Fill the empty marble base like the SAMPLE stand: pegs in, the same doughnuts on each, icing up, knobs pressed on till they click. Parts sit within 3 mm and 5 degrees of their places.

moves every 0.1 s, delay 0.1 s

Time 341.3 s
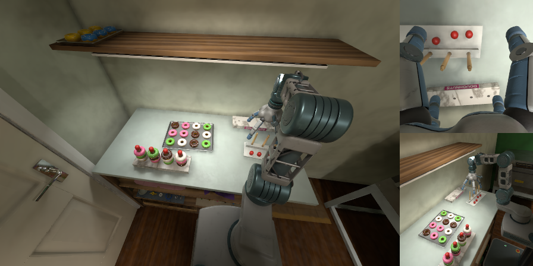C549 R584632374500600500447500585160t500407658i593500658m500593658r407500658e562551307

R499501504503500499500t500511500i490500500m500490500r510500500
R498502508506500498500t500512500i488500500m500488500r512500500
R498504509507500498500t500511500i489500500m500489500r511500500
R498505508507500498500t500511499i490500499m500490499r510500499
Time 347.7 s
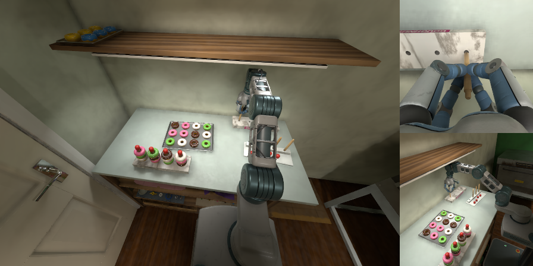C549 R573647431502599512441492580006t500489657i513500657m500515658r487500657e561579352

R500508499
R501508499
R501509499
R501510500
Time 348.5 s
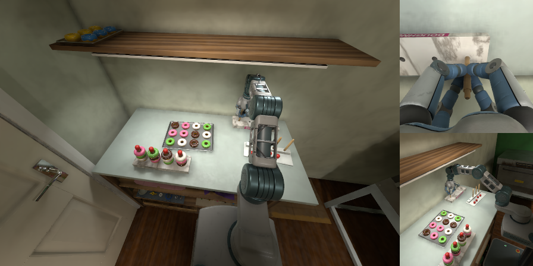C549 R573654431502599512441492580006t500489657i513500657m500515658r487500657e561580352

R500501500t500507496i490501494m500487493r511501494
R500502500t500502499i497500498m500495498r504500498
Rt500499500i501500500m500501500r499500500
R500500500t500497500i503500500m500503500r497500500
R500489500t500495500i505500500m500505500r495500500
R500475500t500481500i518500500m500516499r483500500
R500466500t500484500i513500500m500512499r486500500
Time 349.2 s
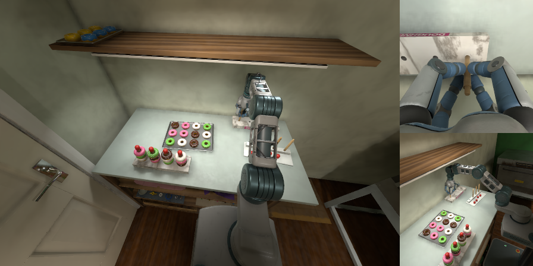C549 R573651431502599512441492580016t500484658i518500657m500519658r483500657e561579352

R500466498i509500500
R503474492t500498500m500502500r497500500
R506484482
R511492469501501500500
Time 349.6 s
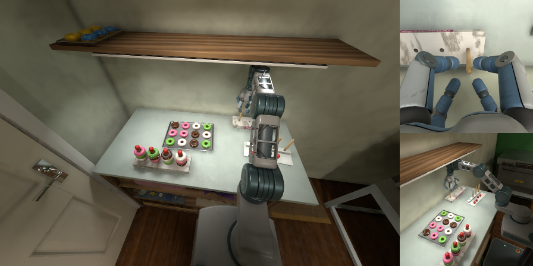C549 R574639428502599512441492580040t500470658i529500657m500530657r471500657e561576350

R514497459501502500500
R516500452501502500500
R517503451500502500500
R518503451500502500500
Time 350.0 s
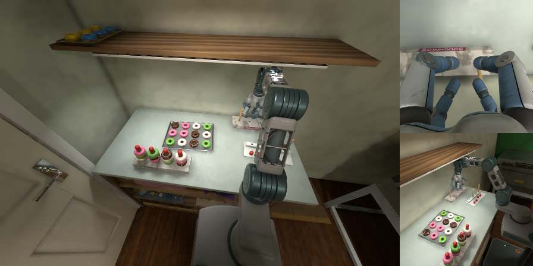C549 R580638411503599514443490581040t500471658i530500657m500530658r471500657e563562334

R520501453499502500500
R522495456499502499500
R524489460499502499500
R524490460500502500500
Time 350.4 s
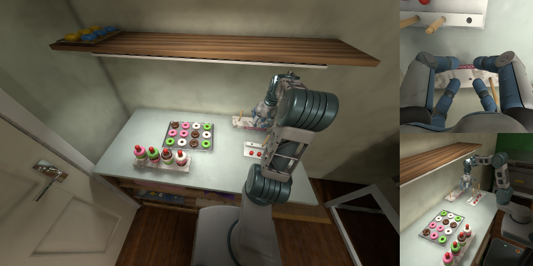C549 R589637392504599515445490583040t500471658i530500657m500530658r471500657e565553317

R523495460500502500500
R518500467499502499500
R512503476
R506503488499501500500
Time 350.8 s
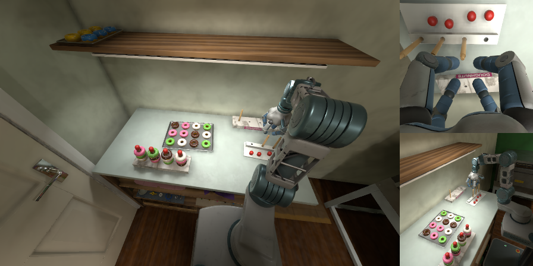C549 R598635377506599515447490584040t500471658i530500657m500530658r471500657e566550304

R502501496
hold
hold
hold
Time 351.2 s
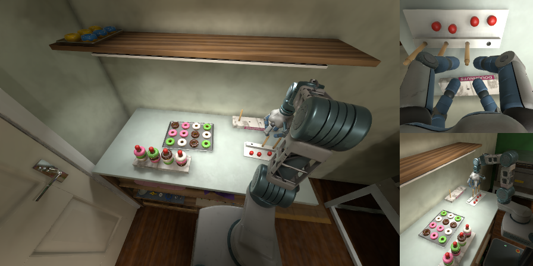C549 R599635374505599515448490585040t500471658i530500657m500530658r471500657e566550302

R500512500t500506500i496500500m500495500r505500500
R499525500
R499534501t500506500i496500500m500495500r505500500
R499536501t500506500i496500500m500495500r505500500
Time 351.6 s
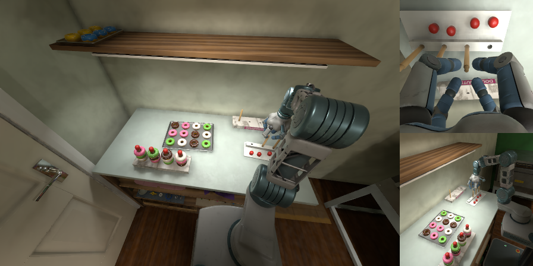C549 R599642375505599514448490585031t500476658i526500657m500526658r475500657e567550304

R499531500t500506500i496500500m500495500r505500500
R500522500t500506500i496500500m500495500r505500500
R500511499t500506500i496500500m500495500r505500500
Rt500506500i496500500m500495500r505500500
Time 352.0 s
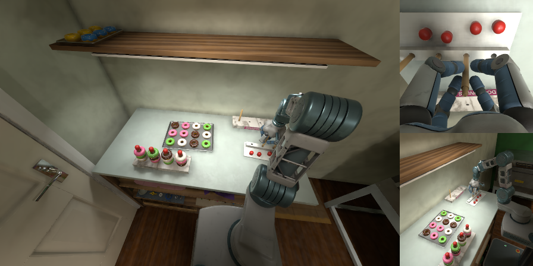C549 R598654375505599514448490585018t500483658i522500657m500520658r480500657e569552309

Rt500506500i496500501m500495500r505500500
Rt500506500i496500501m500495500r505500500
Rt500501499i495500500m500499499r505500500
Ri494500500m500499499r501500500
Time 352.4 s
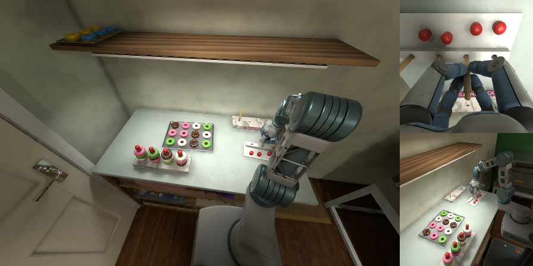C549 R598654375505599515448490585009t500489659i517500658m500517659r485500658e569552309

Ri494500499r500500499
Ri494500499
R500498500t500503498i496500497m500494497r507500497
R500489500t500507497i492500495m500489495r512500495
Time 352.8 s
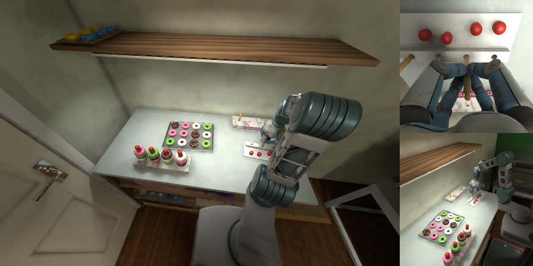C549 R598654374505599515448490585010t500488657i513500658m500517658r485500658e569552309

R500478500i491500494m500488494r514500493
R500472501t500507497r513500494
R500472504i490500495
R498480516500499500500t500507496i489500494m500487494r514500493
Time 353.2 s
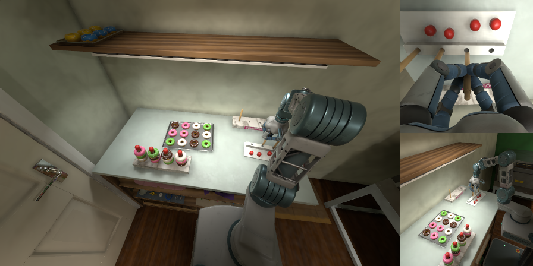C549 R599645375506599515448490585007t500490657i512500657m500516657r487500658e568551306

R497489529500498500500t500508496i488500494m499486493r515500492
R496493541499498500500t500509495i487500493m499485492r516500491
R495494548499498500500m499484492
R494497551500497500500i487500493m499484492
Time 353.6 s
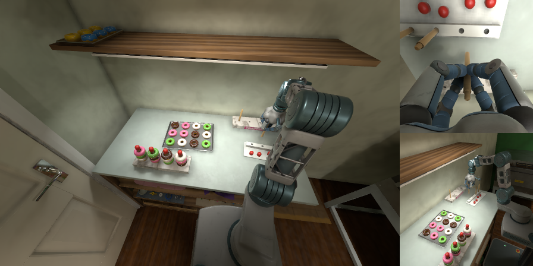C549 R597640388505599514446491584007t500490657i512500657m500516657r487500658e568552313

R495500551500497500500m499484492
R494498551500497500500
R493495550500497500500
R493493549501497500500
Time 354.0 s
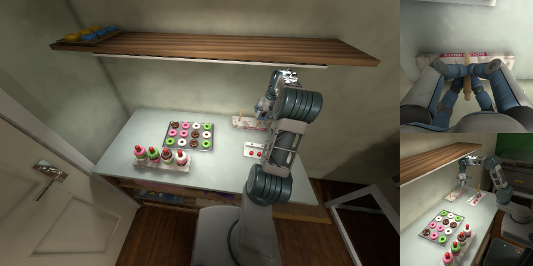C549 R594639410504599512442492581007t500490657i512500657m500516657r487500657e570561331

R494492546501498500500
R496494537501498500500
R497498526
R499504513
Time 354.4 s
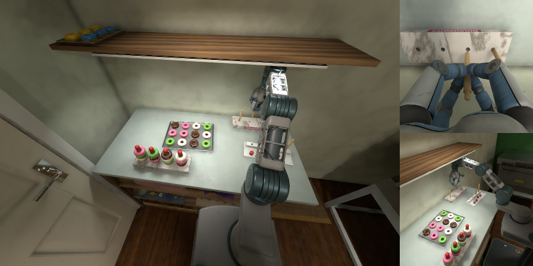C549 R592637427503599512440492579007t500490657i512500657m500516657r487500657e571577348

R500510505m499484492
R501508501m499484492r517500491
Rm499484492
Rm499484492r516500491
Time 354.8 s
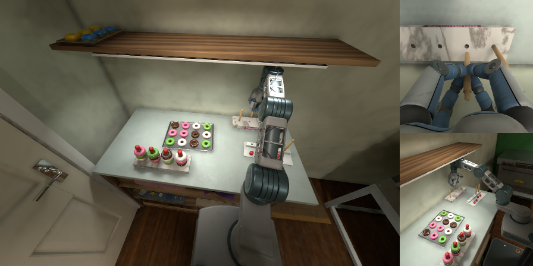C549 R591640429503599513439492579007t500490657i512500657m500516657r487500657e571582351

Rm499484491
R500501500m498484491
R500507499m498484491
R501513498m498484492
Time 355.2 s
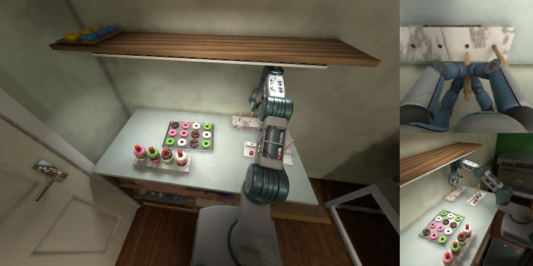C549 R591640429503599513439492579006t500490657i512500657m500516657r487500657e571581351

R501515498m498484492
R500513499m498484492
R500511500m498484491
R500510500m498484491
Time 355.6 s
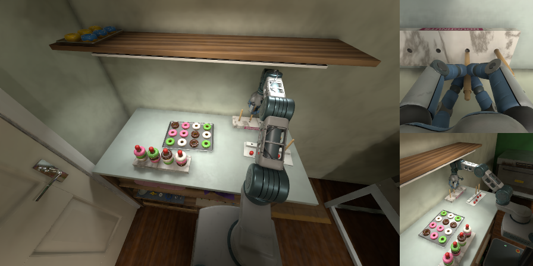C549 R592646429503599513439492579007t500490657i512500657m500516657r487500657e571580350

R500509499m498484491
R500508499m498484492
R500508499m498484492
R500509498m498484492
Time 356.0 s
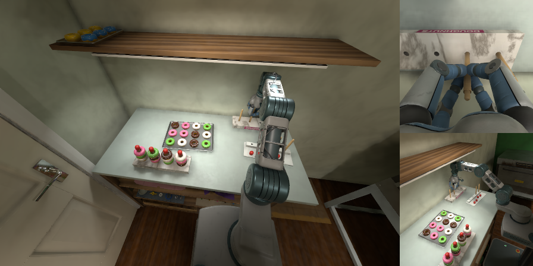C549 R592650428503599513440492579007t500490657i512500657m500516657r487500657e571580350

R500510498t499508496m498484491
R500510499t499508496m498484491
R500507499t499508496m498484492
Rm498484492
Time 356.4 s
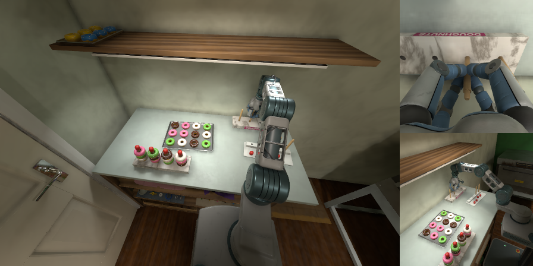C549 R592654428503599513439492579007t500490657i512500657m500516657r487500657e572580350

Rm498484492
R500501500m498484492
Rt499507496i490500495m498487493r513500493
Rt500503499i496500499m499495498r505500498
R500502500t500499500i501500500m500501500r499500500
Rt500497500i503500500m500503500r497500500
R500501500t500495500i505500500m500505500r496500500
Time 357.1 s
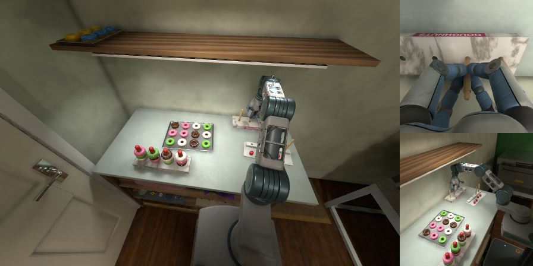C549 R592654428503599513439491579010t500489657i513500657m500517658r485500658e572580350

R500487500t500482499i516500499m500515499r485500499
R500471500t500484500i514500500m500513500
R500464499m500507500
R501465498m500501500r496500500
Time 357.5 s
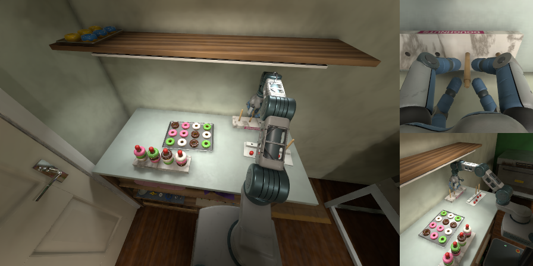C549 R592647428503599513439491579038t500472657i527500657m500530657r473500657e571579350

R504473488501501500500
R509483474501502499500
R514489459502502499500
R516494450502502498500
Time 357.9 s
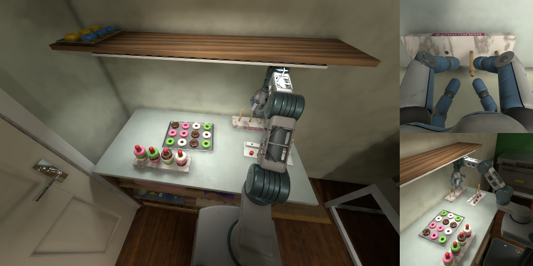C549 R594637420505599515441491580040t500471657i529500657m500530657r471500657e571571344

R519495446503503498500
R520495446502503498500
R522494447501503498500
R523493448501502498500
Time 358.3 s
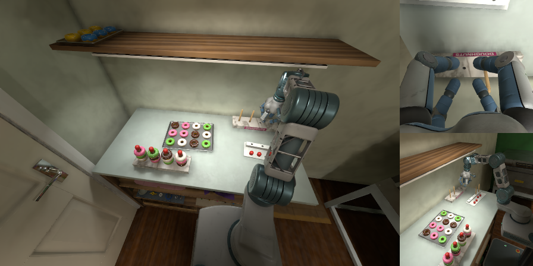C549 R603634398508598519444489582040t500471657i529500657m500530657r470500657e571556323

R522497448501502498500
R520502449501503498500
R515506458501503498500
R510507470500502498500
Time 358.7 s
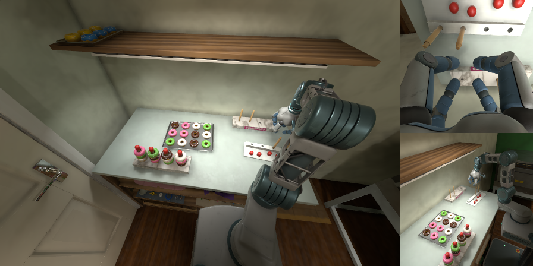C549 R612634377512597522446488583040t500471657i529500657m500530657r470500657e570551304

R505505484
R502502494
hold
R500500500500500500500
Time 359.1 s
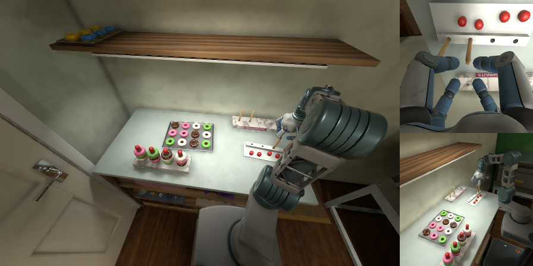C549 R614635370514597522447489584040t500471657i529500657m500530657r470500657e569550298

hold
R500501501t500504500i496500500m500495500r504500500
R500511501
R500524501t500504500i496500500m500495500r505500500
R499533501t500504500i496500500m500495500r505500500
R499536501t500504500i496500500m500495500r505500500
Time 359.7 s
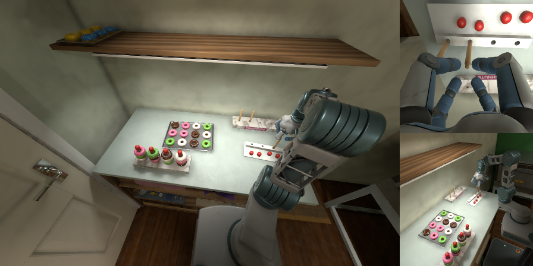C549 R614640371514597522447489584032t500475657i526500657m500525657r474500657e570550300

R500531500t500504500i496500500m500495500r505500500
R500523500t500504500i495500500m500495500r505500500
R500513500t500504500i495500500m500495500r505500500
Rt500504500i495500500m500495500r505500500
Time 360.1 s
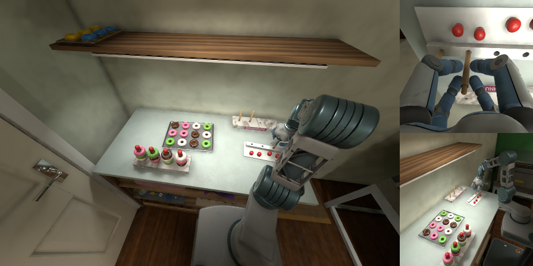C549 R614653371514597522447489584021t500480657i521500657m500519657r480500657e573551305

Rt500504500i495500500m500495500r505500500
Rt500504500i495500500m500495500r505500500
Rt500504500i495500500m500495500r505500500
Rt500500499i499500499m500499499r501500499
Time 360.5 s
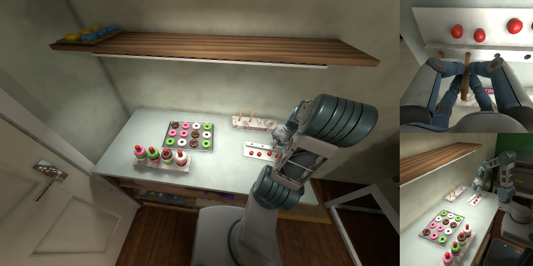C549 R614655371514597522447488584010t500484657i515500658m500514658r485500658e573551306

Rt500503498i494500496m500493496r507500496
Rt500507496i488500493m500488493r512500493
R500499500t500509496i485500492m500485492r515500492
R500489500
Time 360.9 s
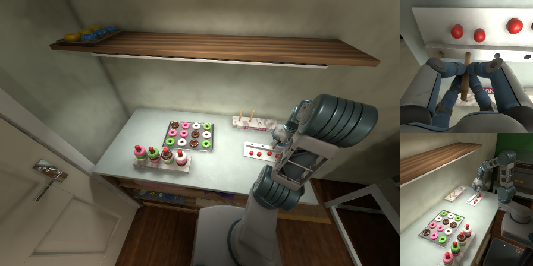C549 R614655371514597522447488584008t500485657i514500657m500512657r487500657e573551306

R500478500t500508496
R500472500
R500472502
R502478513
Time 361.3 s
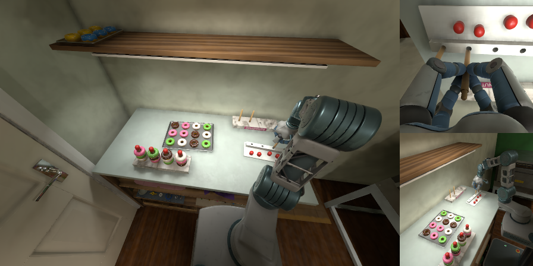C549 R614647371514596522447488584007t500486657i514500657m500512657r488500657e571550302

R503486527500499500500
R505490539500497501500
R508489547500497501500
R514491549500497500500
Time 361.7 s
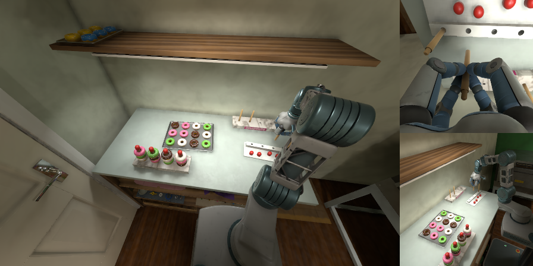C549 R615639381513597522446488583007t500486657i514500657m500512657r488500657e573552308

R519495548501497499500
R521497548501497499500
R519496549
R516496549501498499500
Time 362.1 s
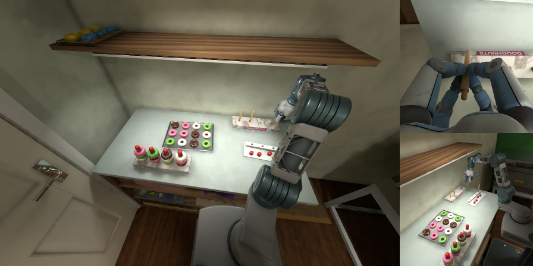C549 R622637402512597522442489581007t500486657i514500657m500512657r488500657e581560325

R514496546501497499500
R510498536
R507502525502499500500
R503507514
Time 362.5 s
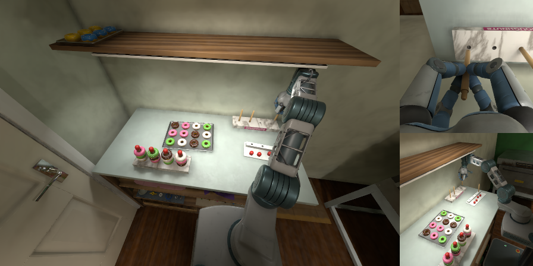C549 R628636420511597522440489579007t500486657i514500657m500512657r488500657e588576341

R502511505
R501509501
hold
hold
